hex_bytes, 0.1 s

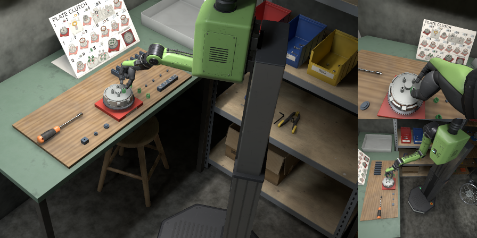R -180 1333 1615, -28 93 -23, -63 0 78, 12, tips 16 28 125, 15 66 126, 6 43 74, -10 40 66. Base. Camera 2317, 3 69 73, 100 -4 0

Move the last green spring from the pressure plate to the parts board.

7EF8048357FC809802E1E800800800800800800800800800800800800800800800
